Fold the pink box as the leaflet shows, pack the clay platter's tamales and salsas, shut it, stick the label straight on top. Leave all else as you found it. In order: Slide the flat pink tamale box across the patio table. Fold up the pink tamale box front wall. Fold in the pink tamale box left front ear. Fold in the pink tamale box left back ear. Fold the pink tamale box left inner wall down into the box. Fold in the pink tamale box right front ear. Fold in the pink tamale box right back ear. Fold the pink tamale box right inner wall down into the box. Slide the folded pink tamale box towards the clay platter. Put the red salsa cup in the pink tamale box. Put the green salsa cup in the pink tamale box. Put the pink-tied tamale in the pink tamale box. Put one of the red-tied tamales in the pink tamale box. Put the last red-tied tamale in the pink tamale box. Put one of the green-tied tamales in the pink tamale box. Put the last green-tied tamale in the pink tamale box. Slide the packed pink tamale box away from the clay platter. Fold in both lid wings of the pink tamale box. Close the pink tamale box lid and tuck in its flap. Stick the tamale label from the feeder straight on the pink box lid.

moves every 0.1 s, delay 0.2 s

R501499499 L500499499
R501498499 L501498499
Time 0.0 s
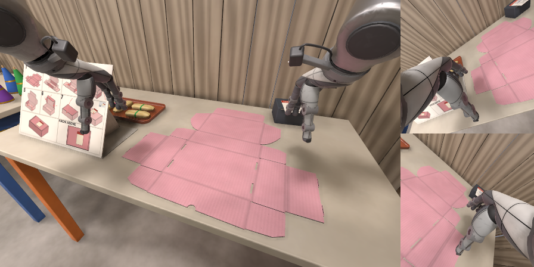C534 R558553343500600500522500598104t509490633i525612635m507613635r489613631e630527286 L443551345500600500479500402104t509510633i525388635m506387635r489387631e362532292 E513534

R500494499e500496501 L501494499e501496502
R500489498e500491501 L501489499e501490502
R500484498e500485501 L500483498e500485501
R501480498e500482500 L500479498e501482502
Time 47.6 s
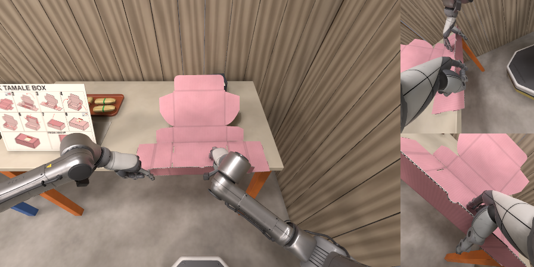C549 R517667347500600504480496598104t509491633i525611635m507616635r489613631e584642263 L438655328495600498405495470000t527415602i531381631m505456570r489460563e358594259 E500549

Rt500502500 L503496520499489503500
Ri500503499m501496502 L505497529499491503500
L508499534
Rt500501500i500502499m501495502 L513499535
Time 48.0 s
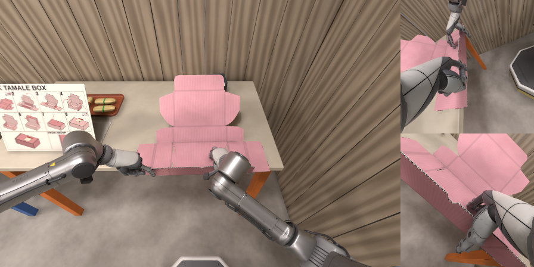C549 R517667347500600504480496598104t509493633i525611635m506616635r489613631e584642263 L438654335492600496409492460000t527415602i531381631m505456570r489460563e361597264 E500549

Rt500498500 L519499532
Rt499496500m500495502 L527499526
Ri500502499m500494502 L532499520i499499500
Ri500503499 L536499510
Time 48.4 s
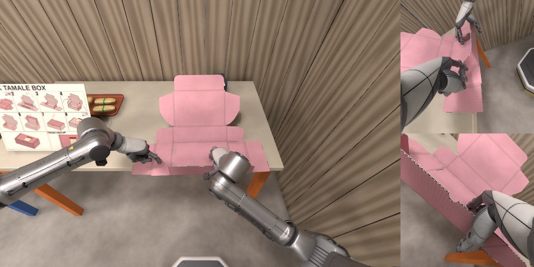C549 R517667347500600504480496598104t509492633i525610636m507615635r489613631e584642263 L445654348492600496409491460000t527415602i531382631m505456570r489460563e368601276 E500549

Ri500504499 L537499499
Ri501505498m500494502 L535499488i500498499
Rm500493502 L530499481
Ri500501500m500493503 L522499478
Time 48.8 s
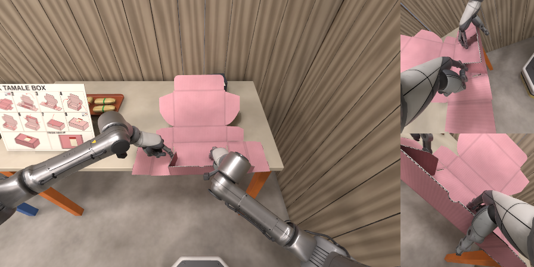C549 R517667347500600504479496598104t509489633i525612635m507615635r489613631e583642262 L459654349492600496409491459000t527415602i530382632m505456570r489460563e377607283 E500549

Rm500492503 L514499482i501498499
Ri500499501 L501496498
L491489514i501499500
Rt500501500m500490502 L485474517500500498500
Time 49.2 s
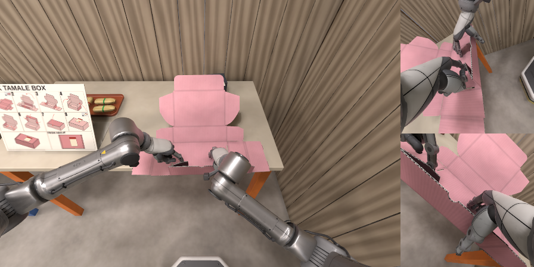C549 R517667347500600504479496598104t509489633i525614634m506615635r489613631e583642263 L465654342492600497409491459000t527415602i530381631m505456570r489460563e378610282 E500549

L482462512501500497500
L472468513502501496500e480478496
L460483519502501496500i500501500
Rm500490502 L453496524501501496500
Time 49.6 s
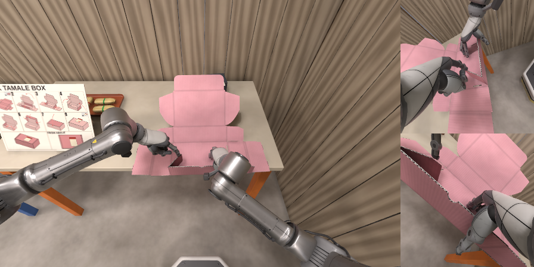C549 R517667347500600504479496598104t509490633i525611635m506614635r489613631e584642262 L459642348495600498409494459000t527415602i531380631m505456570r489460563e372601283 E500549

Rm500489503 L451502527501501496500
L452505527501501496500
L453506528502501497500
L458508533502502497500
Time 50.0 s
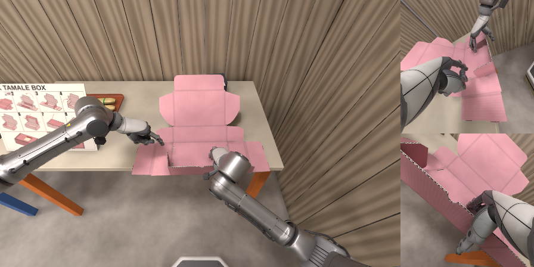C549 R517666347500600504479496598104t509490633i525611635m506614635r489613631e584642263 L440641358501600500408501461000t527415602i531381631m505456570r489460563e366593279 E500549

L466511539
Rt500501500m501488503 L480515545501501498500
Rt500502500m501488502 L491518549501501499500
L498520552501501499500
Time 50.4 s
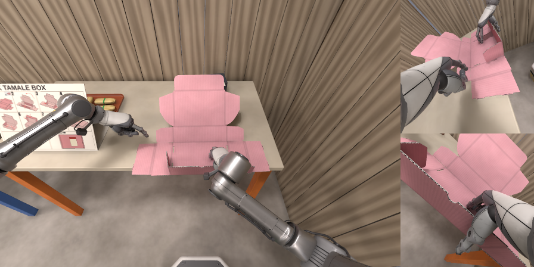C549 R517666347500600505479495598104t509490633i525611635m506614635r489613631e584642263 L423645373505600502407506463000t527415602i531381631m505456570r489460563e369593286 E500549

Rt500502500m500488502 L502520550501502500500
Rt500502501m500488502 L511520542
L522519531501501501500
Rt500502500 L532516515501500501500
